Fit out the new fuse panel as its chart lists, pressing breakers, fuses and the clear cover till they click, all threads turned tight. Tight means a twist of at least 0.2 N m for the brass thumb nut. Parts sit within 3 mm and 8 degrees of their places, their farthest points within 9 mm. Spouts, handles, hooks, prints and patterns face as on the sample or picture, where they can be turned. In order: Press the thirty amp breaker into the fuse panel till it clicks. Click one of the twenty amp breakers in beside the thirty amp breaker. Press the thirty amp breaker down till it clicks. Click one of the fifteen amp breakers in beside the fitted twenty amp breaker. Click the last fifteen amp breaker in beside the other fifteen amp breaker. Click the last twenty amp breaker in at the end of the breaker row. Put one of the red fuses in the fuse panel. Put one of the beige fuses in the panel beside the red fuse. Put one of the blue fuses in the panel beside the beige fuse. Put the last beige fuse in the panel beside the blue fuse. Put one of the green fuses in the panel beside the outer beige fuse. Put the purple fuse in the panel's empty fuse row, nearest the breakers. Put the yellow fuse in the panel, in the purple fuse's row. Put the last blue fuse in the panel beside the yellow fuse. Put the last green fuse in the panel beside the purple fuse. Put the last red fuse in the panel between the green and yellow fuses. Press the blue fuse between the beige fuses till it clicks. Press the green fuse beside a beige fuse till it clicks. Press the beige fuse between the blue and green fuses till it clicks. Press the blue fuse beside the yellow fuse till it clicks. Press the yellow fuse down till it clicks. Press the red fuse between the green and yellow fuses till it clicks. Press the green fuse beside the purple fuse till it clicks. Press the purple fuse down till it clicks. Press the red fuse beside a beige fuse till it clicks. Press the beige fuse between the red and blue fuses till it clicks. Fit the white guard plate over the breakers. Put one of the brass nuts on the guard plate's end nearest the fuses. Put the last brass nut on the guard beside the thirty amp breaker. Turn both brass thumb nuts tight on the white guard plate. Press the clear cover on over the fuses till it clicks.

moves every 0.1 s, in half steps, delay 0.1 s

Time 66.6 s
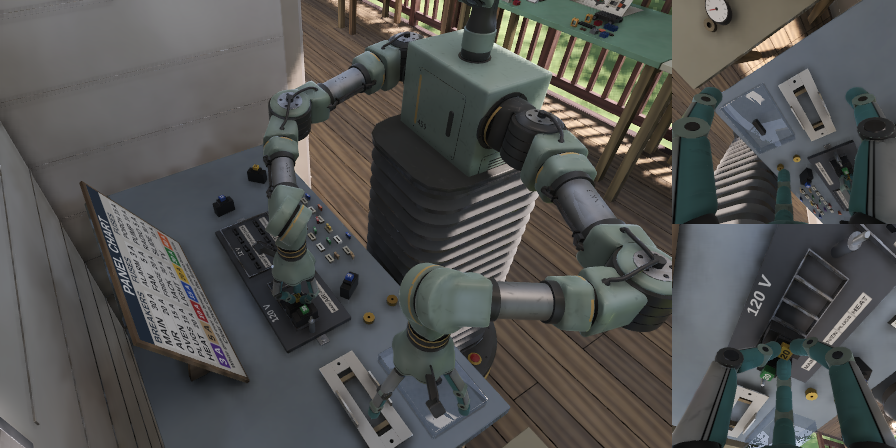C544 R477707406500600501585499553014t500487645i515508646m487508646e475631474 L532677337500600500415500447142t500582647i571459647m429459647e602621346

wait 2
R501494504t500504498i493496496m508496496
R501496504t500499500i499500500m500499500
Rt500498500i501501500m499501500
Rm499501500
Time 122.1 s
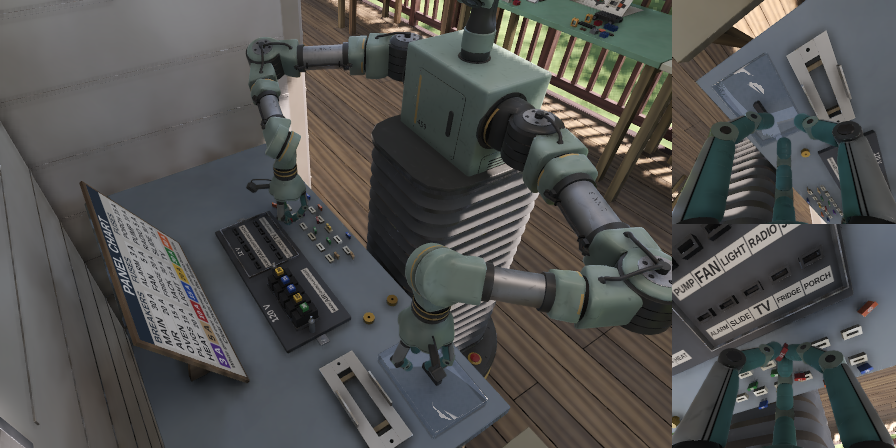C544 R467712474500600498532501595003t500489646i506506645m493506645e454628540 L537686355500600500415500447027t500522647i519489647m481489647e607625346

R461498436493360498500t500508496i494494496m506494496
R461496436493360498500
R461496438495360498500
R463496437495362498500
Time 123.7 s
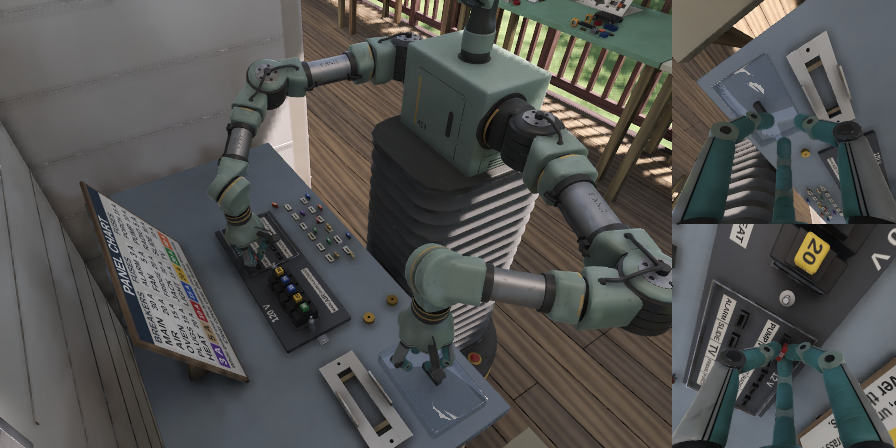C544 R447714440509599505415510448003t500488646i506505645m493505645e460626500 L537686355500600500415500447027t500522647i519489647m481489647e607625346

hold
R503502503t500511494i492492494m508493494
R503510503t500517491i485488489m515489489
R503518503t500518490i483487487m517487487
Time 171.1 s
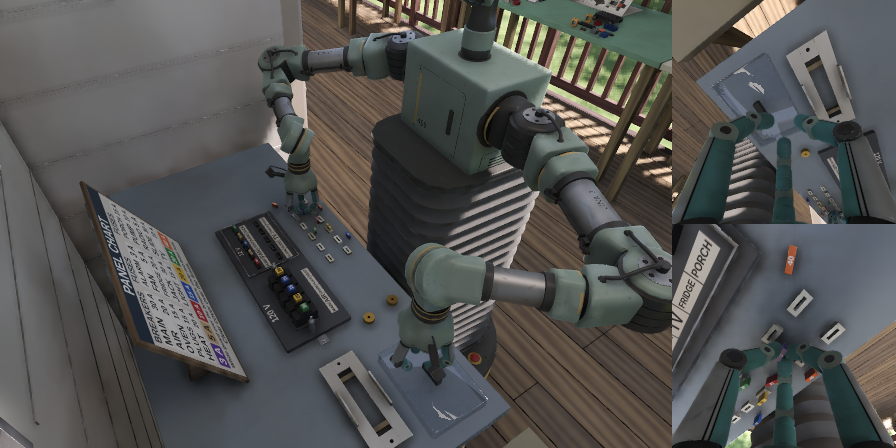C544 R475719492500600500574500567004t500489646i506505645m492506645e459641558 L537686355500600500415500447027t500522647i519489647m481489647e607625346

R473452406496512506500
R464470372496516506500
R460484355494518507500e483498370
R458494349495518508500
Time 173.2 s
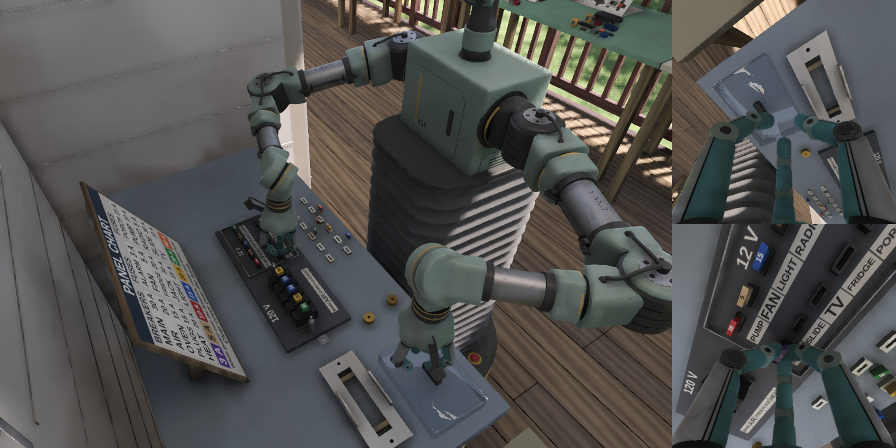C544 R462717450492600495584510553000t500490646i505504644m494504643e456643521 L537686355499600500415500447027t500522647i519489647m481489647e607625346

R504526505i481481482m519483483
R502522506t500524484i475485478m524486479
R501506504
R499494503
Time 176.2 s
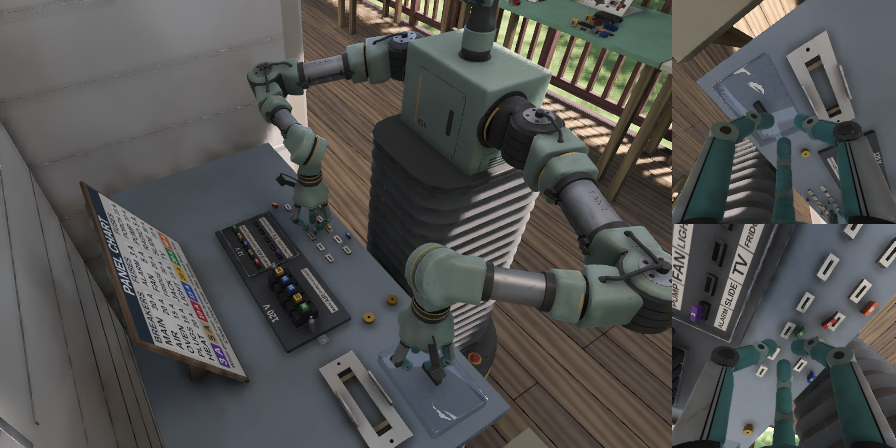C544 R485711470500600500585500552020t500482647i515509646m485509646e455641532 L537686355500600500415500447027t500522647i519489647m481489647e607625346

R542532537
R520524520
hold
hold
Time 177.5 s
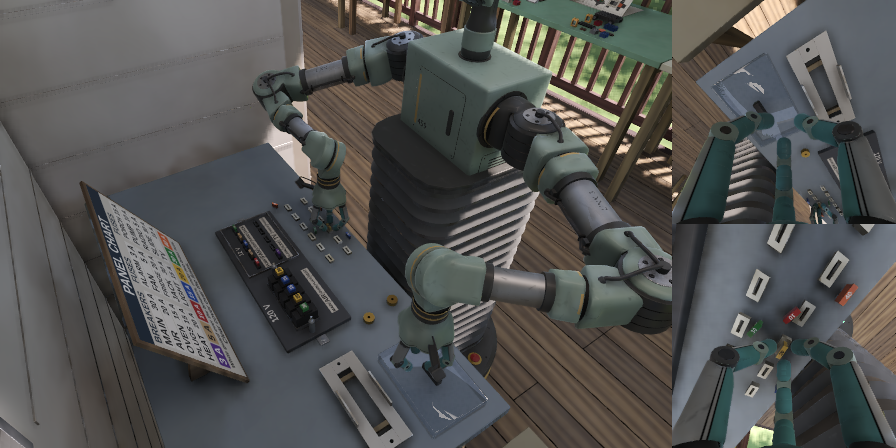C544 R495720477500600500585499553020t500482647i515509646m485509646e457649535 L537686355500600500415500447027t500522647i519489647m481489647e607625346

hold
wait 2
Rt500505500i496498500m504498500
hold
Rt500505500i496498500
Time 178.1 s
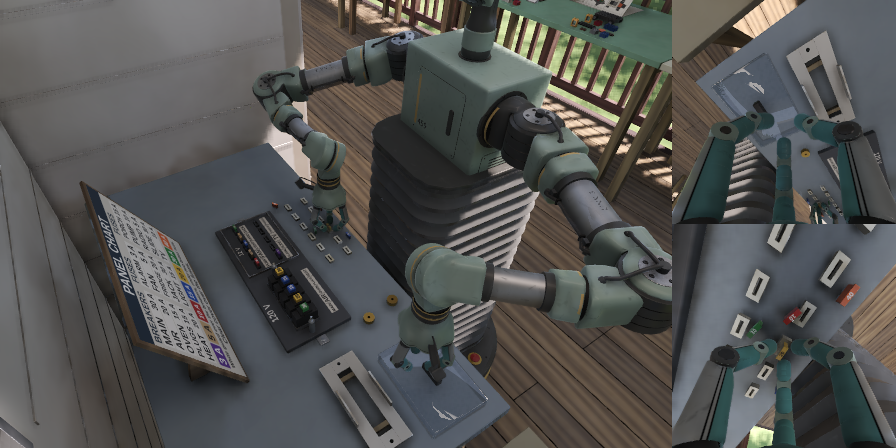C544 R495721477500600500585499553019t500483647i515509646m485508646e457649535 L537686355500600500415500447027t500522647i519489647m481489647e607625346

Rt500505500i500499500m504498500
Rt500505500i501500500m504498500
R501500502t500501500
Rt500502498i495497498m503498498
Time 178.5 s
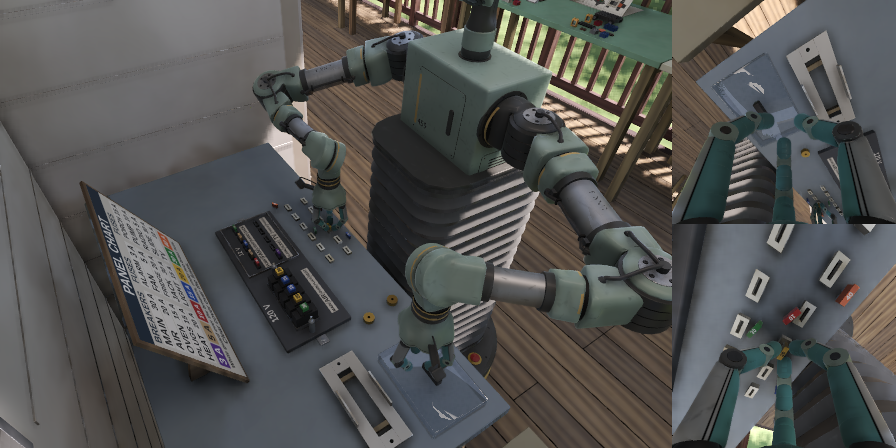C544 R495720477500600500585499553011t500488647i513508647m489507647e457649535 L537686355500600500415500447027t500522647i519489647m481489647e607625346

Rt500506496i491494495m506495495
Rt500509495i488493494m509493494
Ri492495496
Rt500509496i495496498m507494496
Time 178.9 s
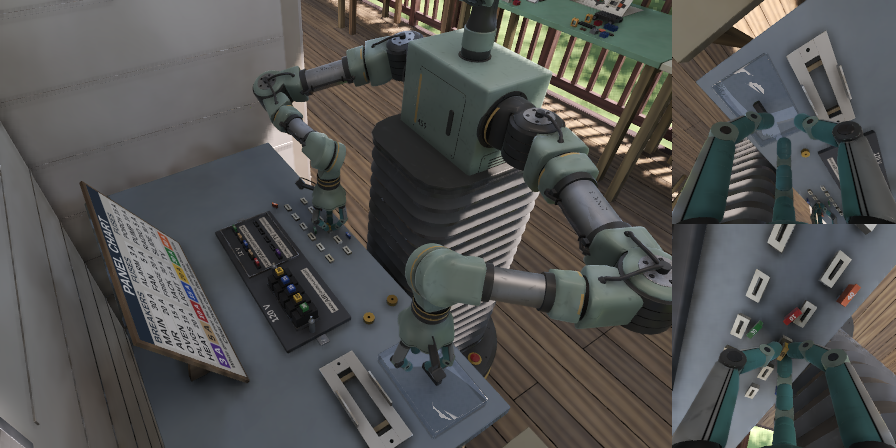C544 R494721477500600500585500553005t500489646i509506645m492506645e457649535 L537686355500600500415500447027t500522647i519489647m481489647e607625346

Ri497496498m505494496
Ri497495498
hold
R496484501t500508496m504493497
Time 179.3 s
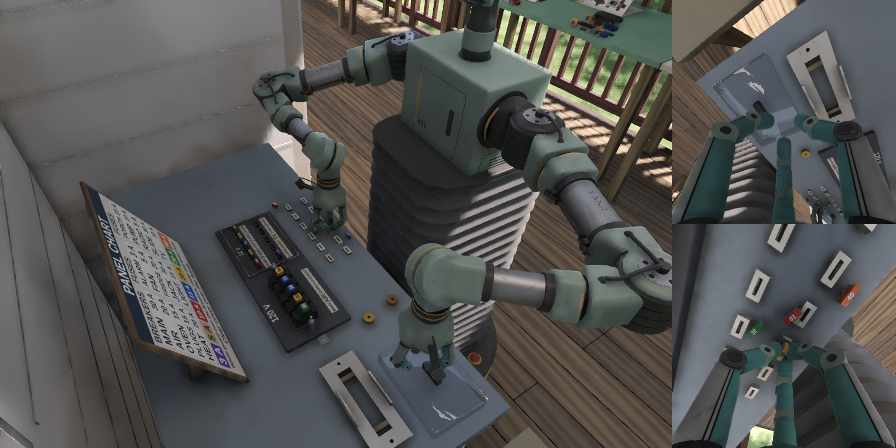C544 R494721477500600500585500553004t500489646i508506645m493506645e457649535 L537686355500600500415500447027t500522647i519489647m481489647e607625346

R487458501
R457444499497500503500
R414446494496500506500t500509495i498494497m504492496
R377462491496500506500
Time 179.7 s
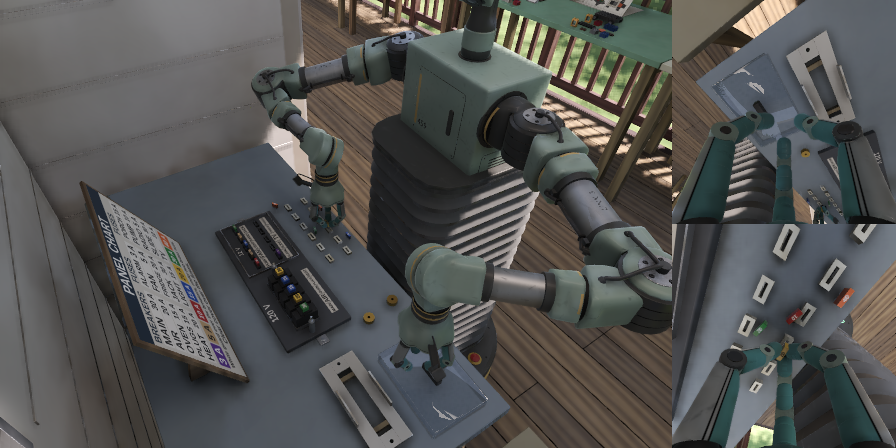C544 R492716477500600500585500553004t500489646i508506645m493505645e456646536 L537686355500600500415500447027t500522647i519489647m481489647e607625346

R351478486496500506500
R341490486495500508500
R338496485493502509500i499495499m503492497
R355504489495502508500
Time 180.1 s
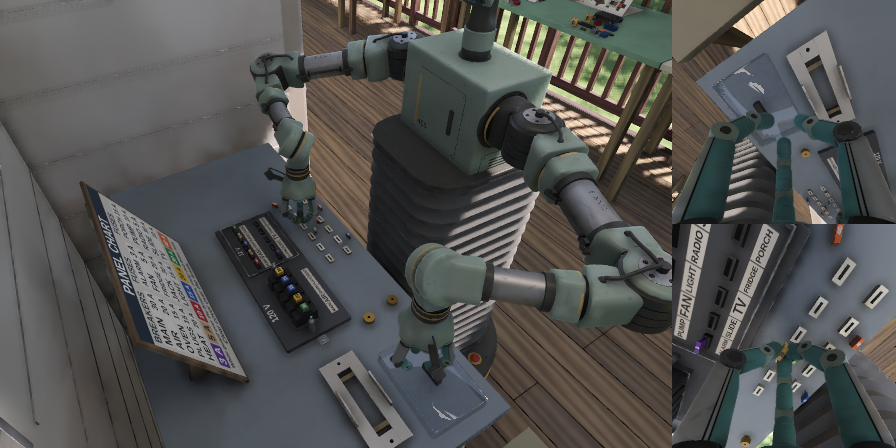C544 R471712475497600498585504553004t500489646i508505644m493505645e455639543 L537686355500600500415500447027t500522647i519489647m481489647e607625346

R384512493497500508500
R423514495498500505500
R459510499
hold
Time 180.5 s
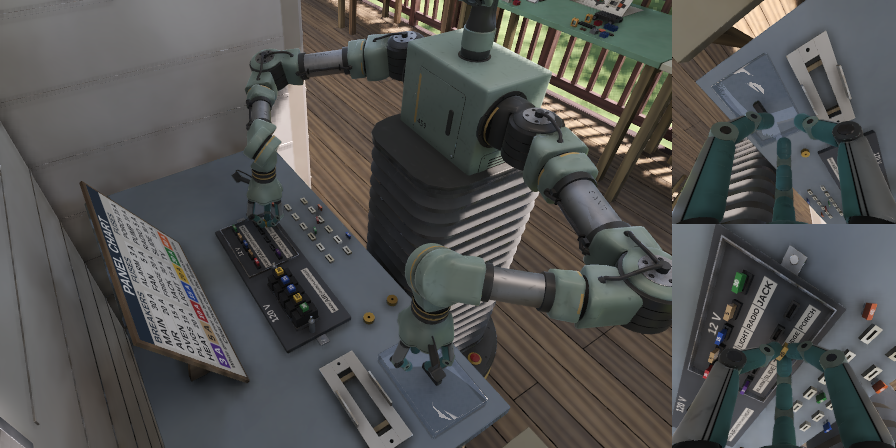C544 R450714473493600496585508553004t500489646i508505645m492505645e455638544 L537686355500600500415500447027t500522647i519489647m481489647e607625346

hold
Ri500494498
hold
Rt499514492i497492497m506490494
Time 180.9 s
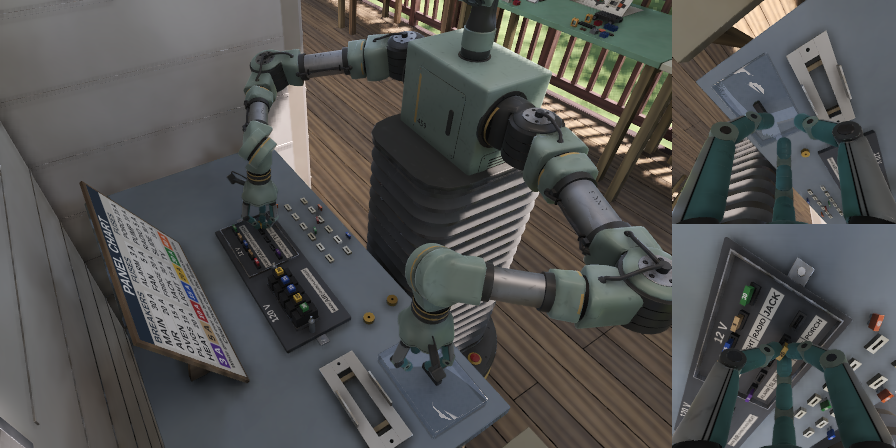C544 R448714473492600495585509553004t500489646i508505645m492505645e455638544 L537686355500600500415500447027t500522647i519489647m481489647e607625346

Rt499521487i487487490m515484487
R500500500t499527481i479483482m522481479
R502508499t500525484i474485478m525485478
R502518499
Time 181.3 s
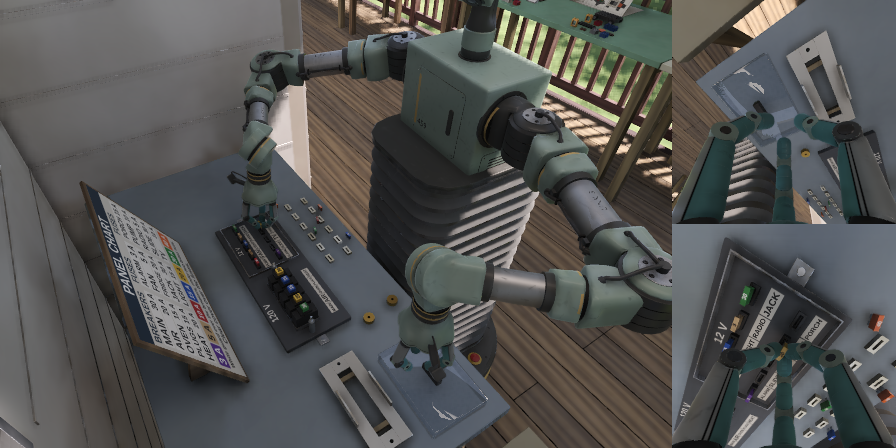C544 R448714473492600495585509553001t500489646i507504644m494504644e455638544 L537686355500600500415500447027t500522647i519489647m481489647e607625346

R503526503
R503528503498500501500
R504528505
R505528507
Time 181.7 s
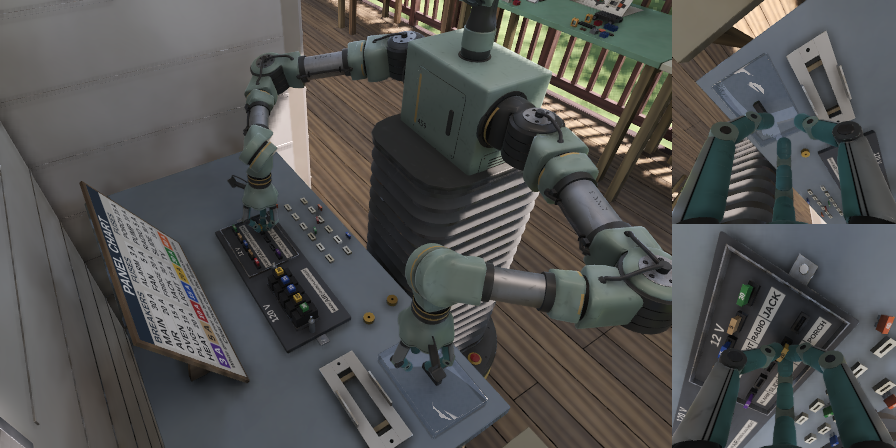C544 R448717472492600495585509552000t500490645i505505643m495505643e456640543 L537686355500600500415500447027t500522647i519489647m481489647e607625346

hold
R503520507i477485480m523485480
R500508506
R500494504
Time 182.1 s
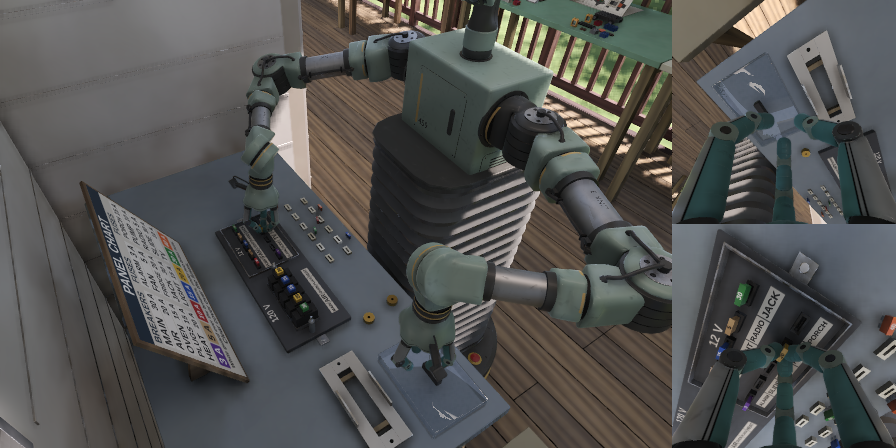C544 R448718472491599494585511552000t500490645i505504643m495504643e456641544 L537686355499600500415499447027t500522647i519489647m481489647e607625346

R500492504
hold
hold
R501492504
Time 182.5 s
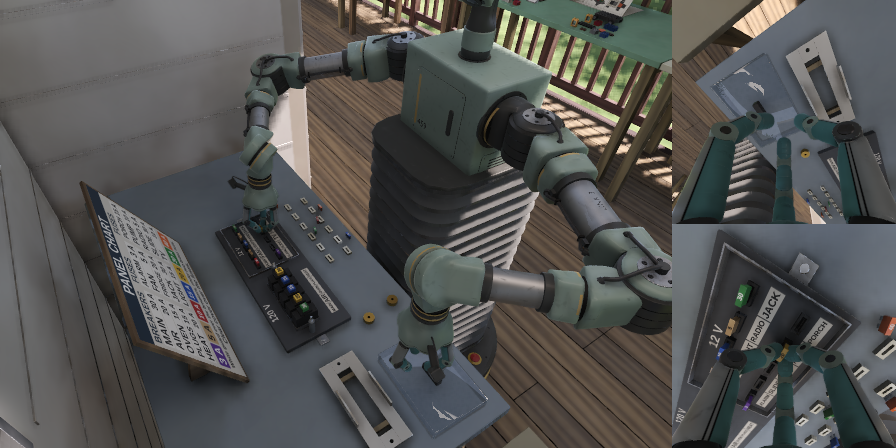C544 R448718472492600495585509553000t500490645i505505643m495505643e456641544 L536686354500600500415500447027t500522647i519489647m481489647e607625346

hold
hold
Rt500521487i479486483m521486482
Rt500510494i491493493m510493493
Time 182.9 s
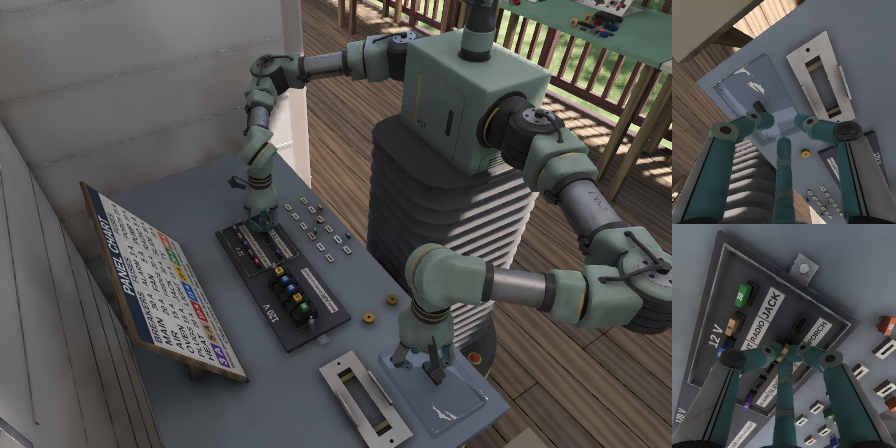C544 R448718472492600495585509553000t500490645i505505643m495505643e456641544 L537686354500600500415500447027t500522647i519489647m481489647e607625346

Rt500496500i505501501m495501501
Rt500492501i510504503m489504503
Rt500492501
Rt500494501i508503502m492503502
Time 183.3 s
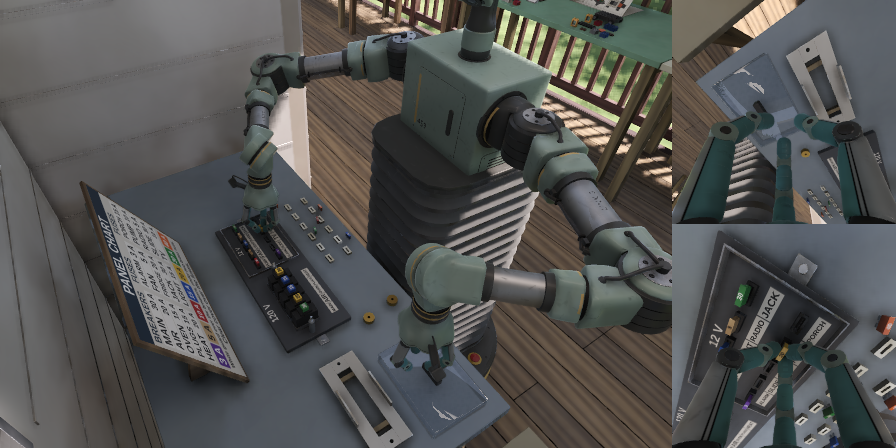C544 R448717472492600495585510552012t500485646i511507645m489507645e456640544 L537686355499600500415500447027t500522647i519489647m481489647e607625346

Rt500498500
Ri502501500m499501500
R501492502t500501500
R501478504
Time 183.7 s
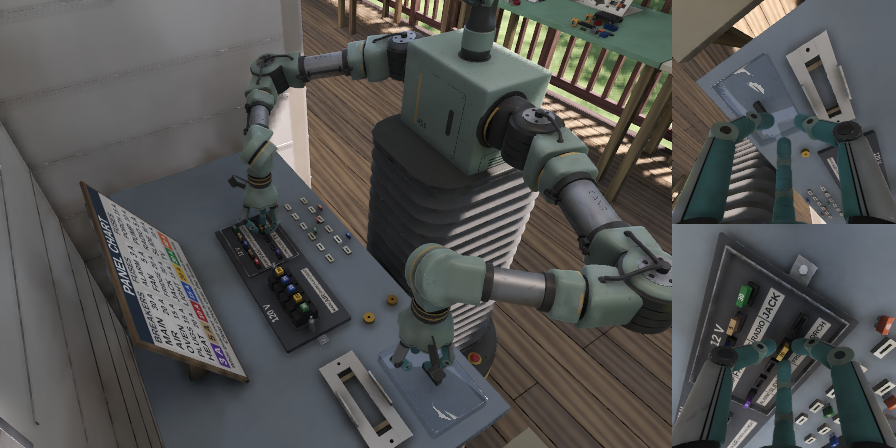C544 R448717472492600495585509552022t500481646i516509646m484509646e456640544 L537686355500600500415500447027t500522647i519489647m481489647e607625346

R514466503502500495500
R534462500508500488500
R570466497511498483500
R609478495
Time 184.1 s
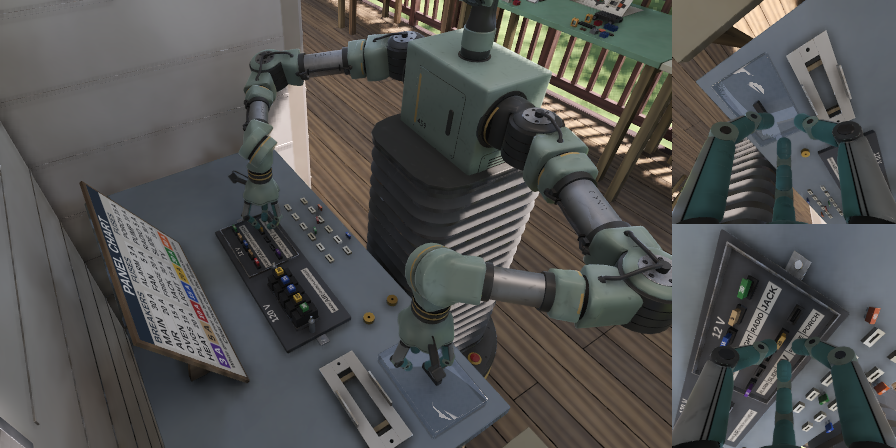C544 R451713472496600497585505553022t500482647i516510646m484509646e455638544 L537686355500600500415500447027t500522647i519489647m481489647e607625346

R637486495505498492500
R654494495
R659496495
R661496495500498500500e502520433
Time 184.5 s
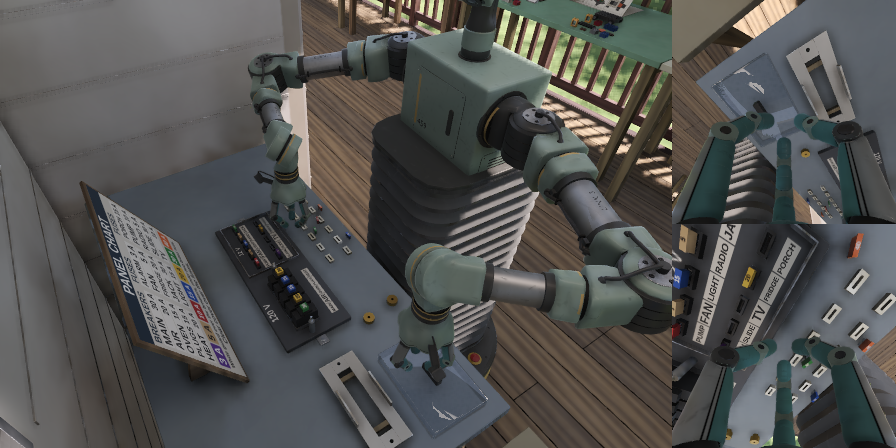C544 R472711471500600500584500554022t500482647i516510646m484509646e455638539 L537686355500600500415500447027t500522647i519489647m481489647e607625346

R659500495e505528423
R657504496
R636514497499498498500
R602528498
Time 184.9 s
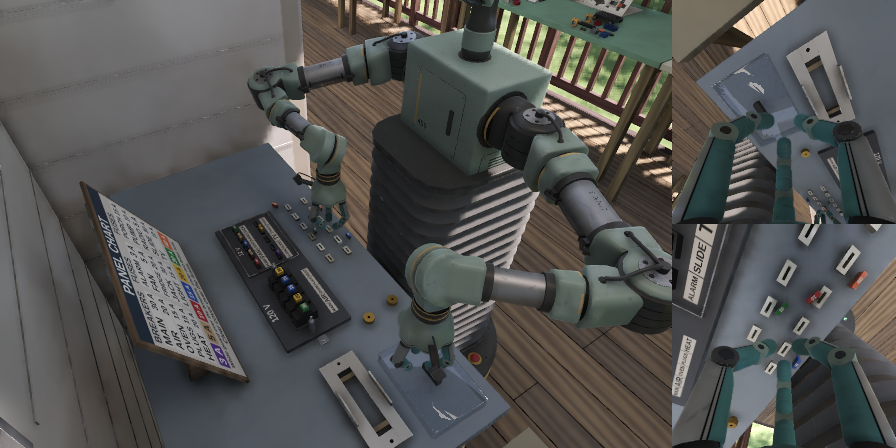C544 R497711470500600500584500554022t500482647i516510646m484509646e456643527 L537686355500600500415500447027t500522647i519489647m481489647e607625346

R563532502
R531524503
R514512503
R505504502
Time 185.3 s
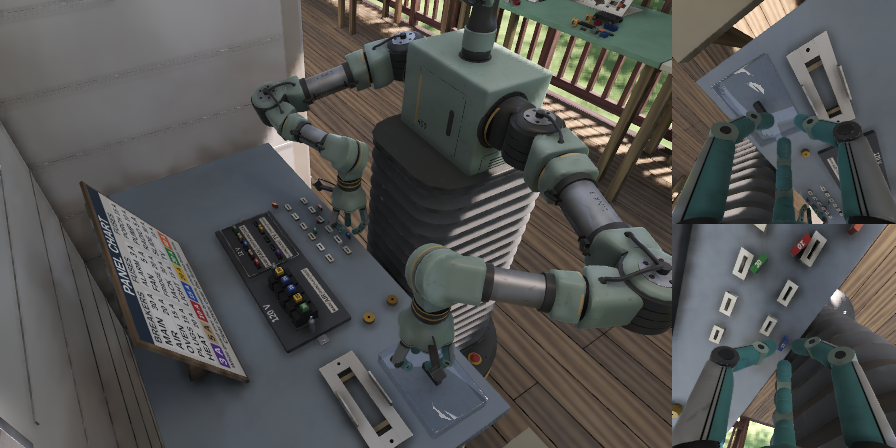C544 R508716469500600500584500555022t500482647i516510646m484509646e458649519 L537686355500600500415500447027t500522647i519489647m481489647e607625346

hold
hold
R501506502
R501516502
R500522504
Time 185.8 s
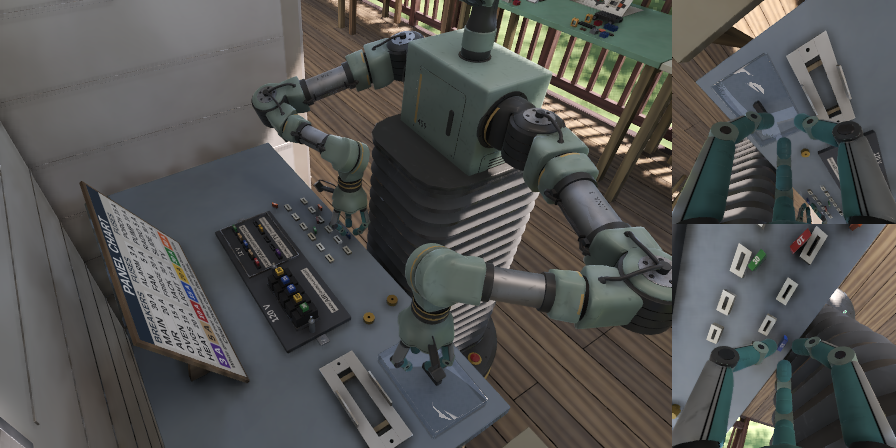C544 R508716469501600500584500555022t500482647i516510646m484509646e458650519 L537686355500600500415500447027t500522647i519489647m481489647e607625346

R500524504
hold
hold
R501502502
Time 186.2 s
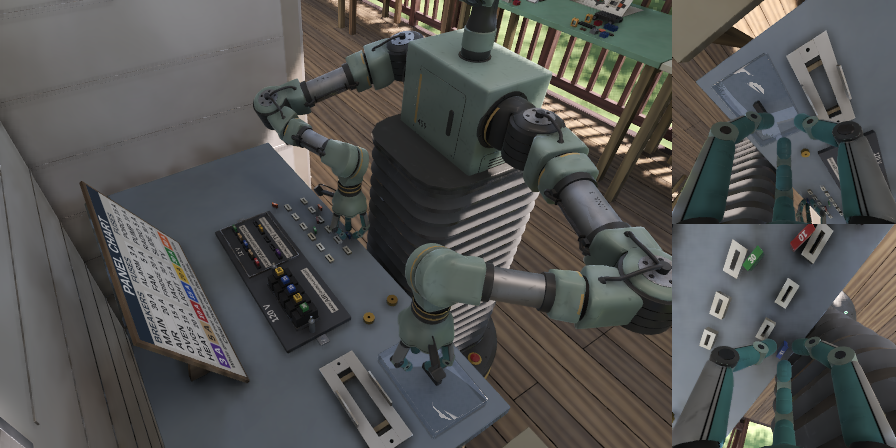C544 R508720469501600500584500555022t500482647i516510646m484509646e459652519 L537686355500600500415500447027t500522647i519489647m481489647e607625346

hold
hold
hold
Rt500505500i496498500m504498500
hold
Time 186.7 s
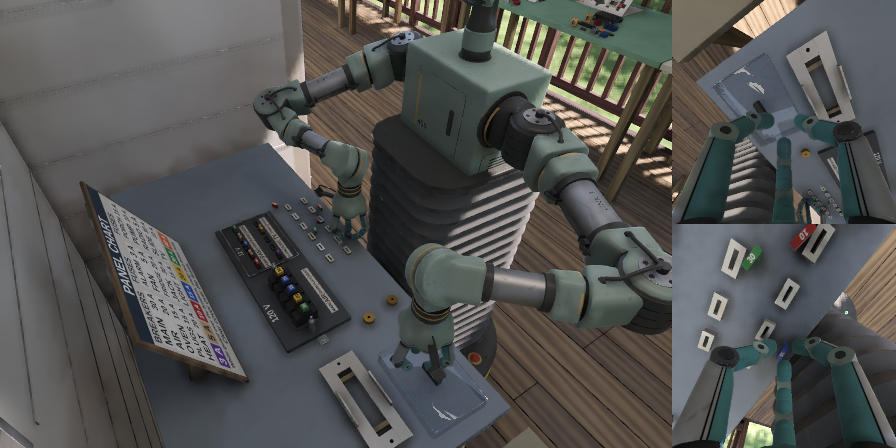C544 R508721469501600500584500555022t500482647i516510646m484509646e459653519 L537686355500600500415500447027t500522647i519489647m481489647e607625346

Rt500505500m504498500
Rt500505500i496498500m504497500
Rt500505500i496498500m504497500
Rt500501500i496497500m504497500
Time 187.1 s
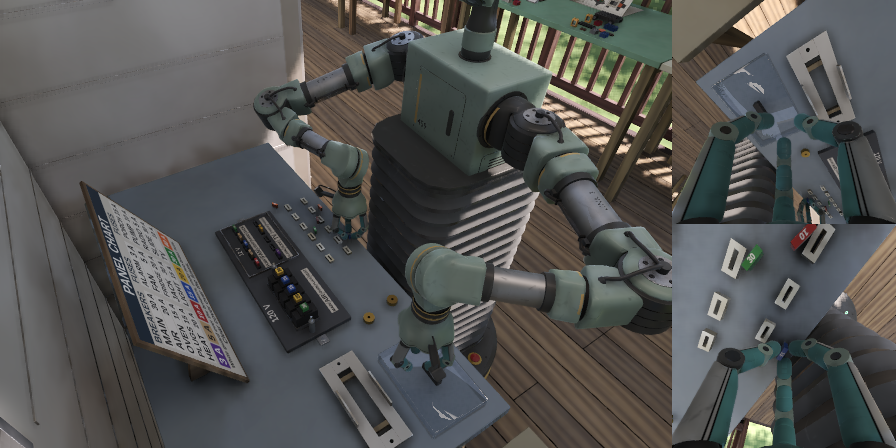C544 R508721469501600500584500555012t500487647i513508646m488507646e459653519 L537686355500600500415500447027t500522647i519489647m481489647e607625346

Rt500503498i497498498m503498498
Rt500506496i494495495m506496495
Rt500510495i491494494m509494494
Rm507495495
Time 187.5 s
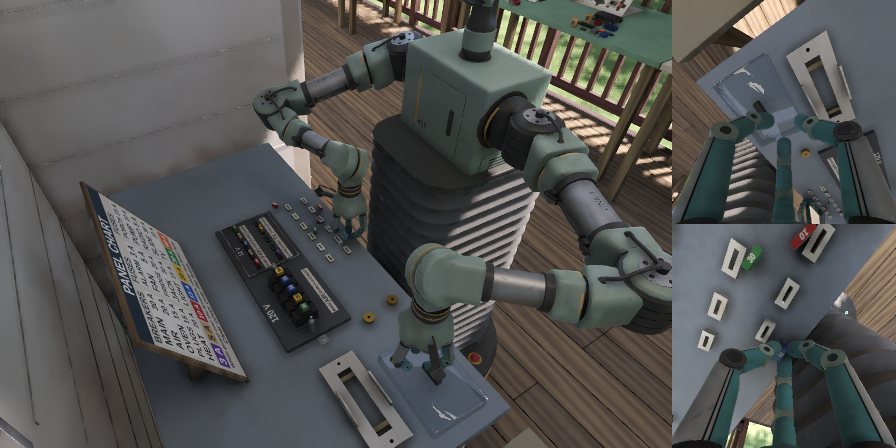C544 R508721469501600500584500555007t500488647i510507646m491506646e459653519 L537686355500600500415500447027t500522647i519489647m481489647e607625346

Rm506494496
hold
hold
hold
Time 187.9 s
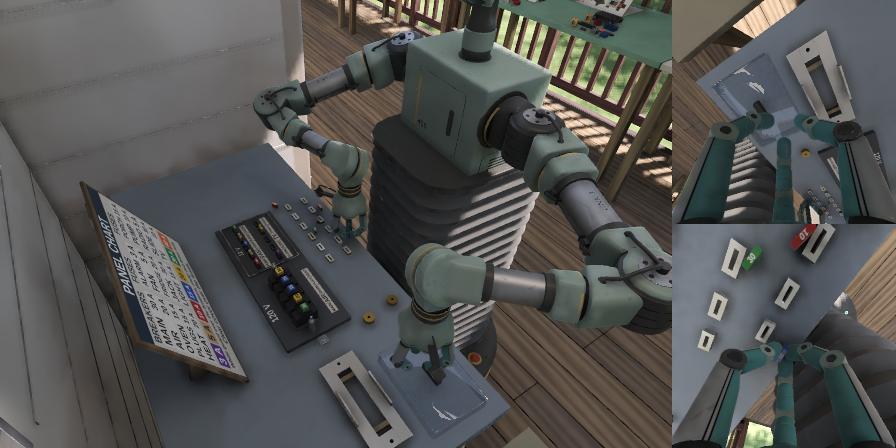C544 R508721469501600500584500555003t500489646i506506644m494506644e459653519 L537686355500600500415500447027t500522647i519489647m481489647e607625346

R499486503500496500500
R493460505500488500500
R477446507499466503500
R450448510499432503500
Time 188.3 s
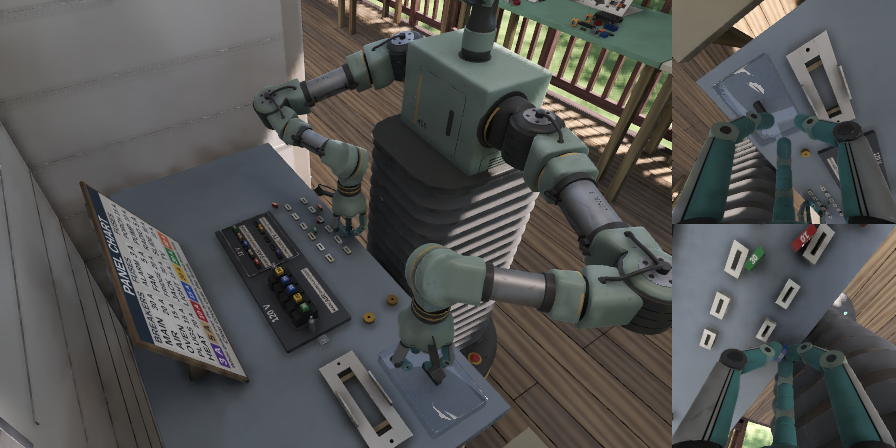C544 R508719469501600500582500557003t500489646i506506644m494506644e459651519 L537686355500600500415500447027t500522647i519489647m481489647e607625346

R428462513497402503500
R414478516496384501500
R408488516496374500500
R404494517496370500500
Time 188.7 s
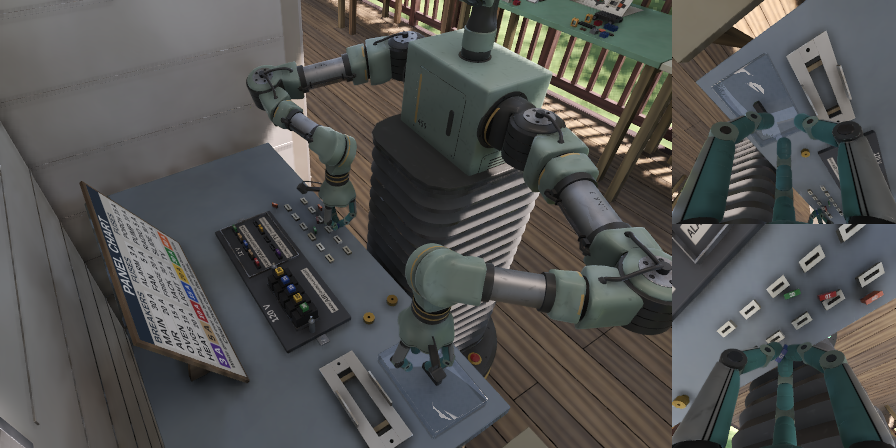C544 R498712471499600499550501587003t500489646i506506644m494506644e455638525 L537686355500600500415500447027t500522647i519489647m481489647e607625346

R404496517496368500500
R404498517496368500500
R404498517496370500500
R406498517495372498500
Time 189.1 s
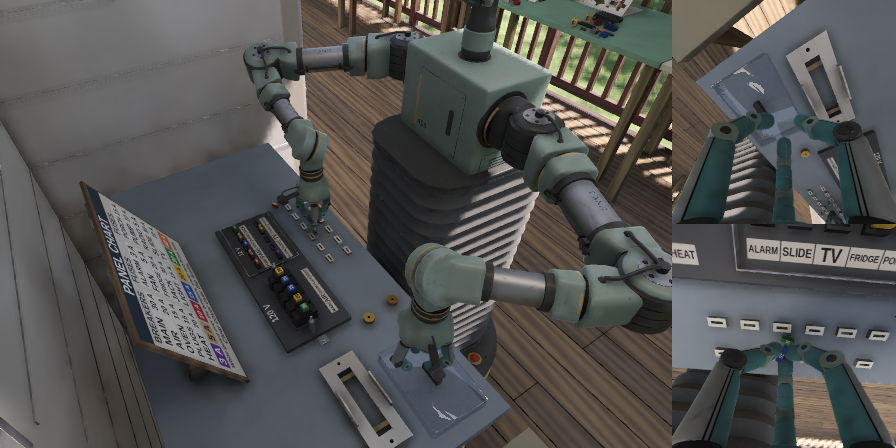C544 R481712473502600497471504596003t500489646i506506644m494506644e453625536 L537686355500600500415500447027t500522647i519489647m481489647e607625346

R406498517495374498500
R408498516495376498500
R409498515495378498500
R411498514497378497500
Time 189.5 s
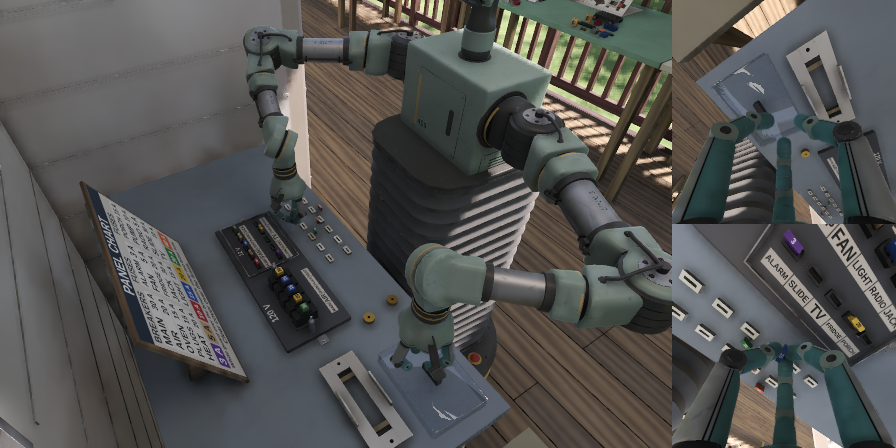C544 R467712475505600497422506562003t500489646i506506644m494506644e454620539 L537686355500600500415500447027t500522647i519489647m481489647e607625346

R413498514499380496500
R413498514499380496500
R416498515499382496500
R426506513499394496500
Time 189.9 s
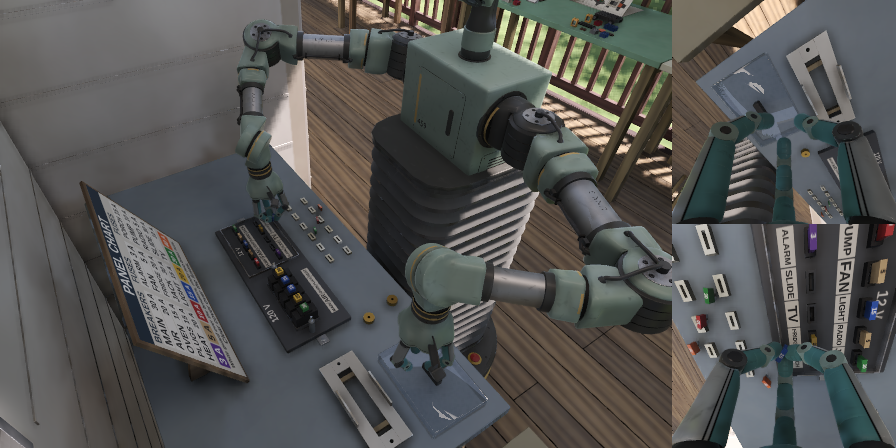C544 R453712477509600500400509501003t500489646i506506644m494506644e454617538 L537686355500600500415500447027t500522647i519489647m481489647e607625346

R440512510499414498500
R462514508500442500500
R479508506500468500500
hold
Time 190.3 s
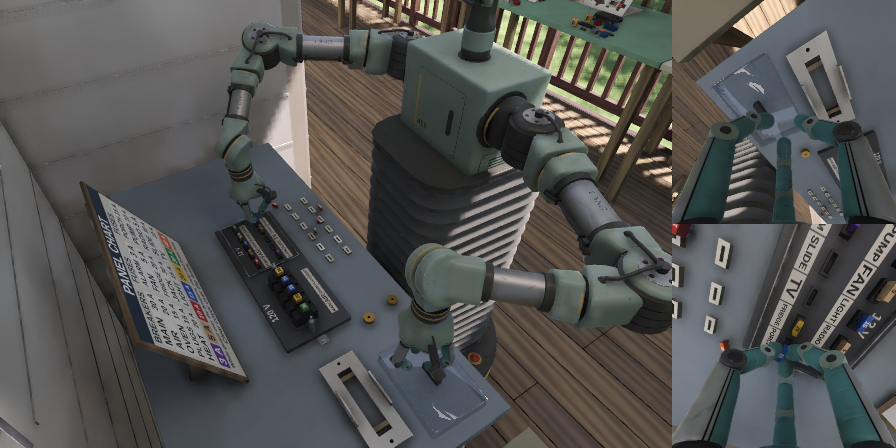C544 R442714479509600504413510452003t500489646i506506644m494506644e454617534 L537686355500600500415500447027t500522647i519489647m481489647e607625346

hold
hold
hold
R503504501t500511494i492493494m509493494
R503508503t500518489i483488487m518488487
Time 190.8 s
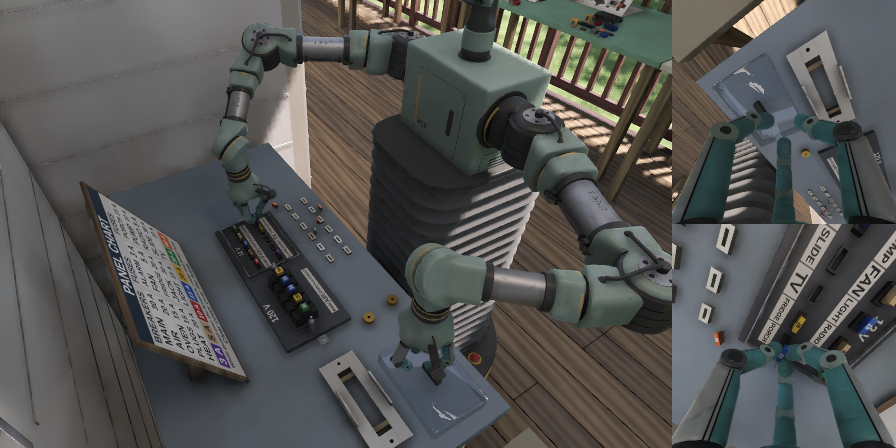C544 R441714479509599505416510447003t500489646i506506644m494506644e454618534 L537686355500600500415500447027t500522647i519489647m481489647e607625346

R503512503t500524484i476484479m524484479
R501514504t500524484m524484479
R503520503t500524484m524484479
R503524503
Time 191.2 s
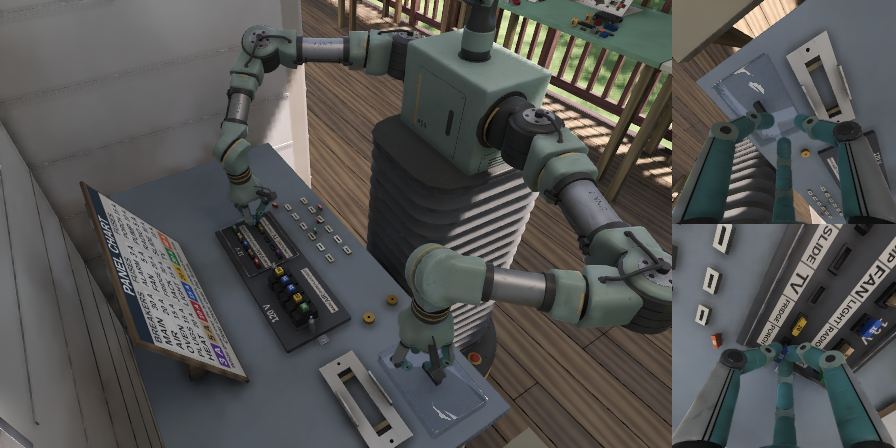C544 R441716479509599505416510447000t500490646i505505643m495505643e453619533 L537686355500600500415500447027t500522647i519489647m481489647e607625346

R503526503501500502500
R504528505
R502526506
R502522506
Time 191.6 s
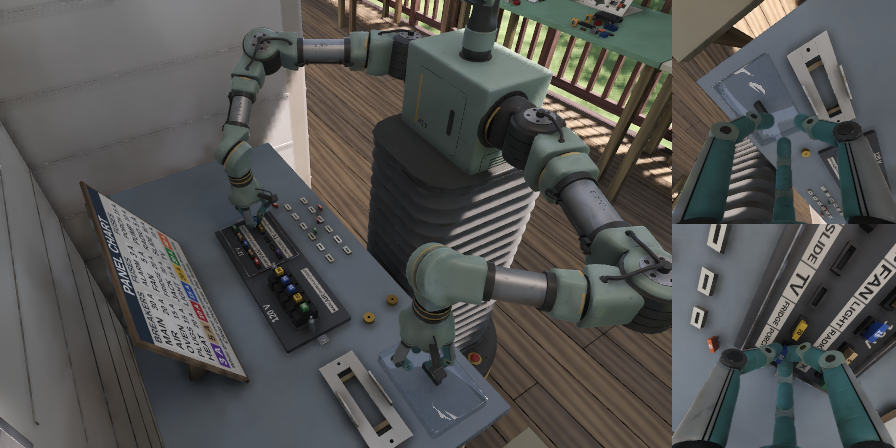C544 R442718479508600505415509447000t500490645i505505643m495505643e453620533 L537686355499600500415499447027t500522647i519489647m481489647e607625346

R501508504
R500494504
R500492504
hold
